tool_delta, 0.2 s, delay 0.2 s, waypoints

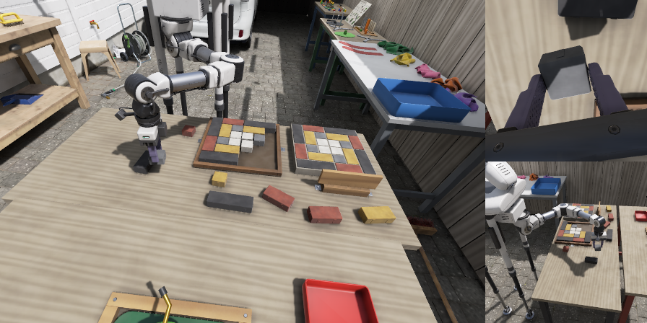R -255 501 569, -1 100 0, -9 0 100, 49. Base. Camera 1405, 4 68 74, 100 -6 0

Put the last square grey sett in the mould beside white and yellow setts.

R351539498500500510490 B499500500
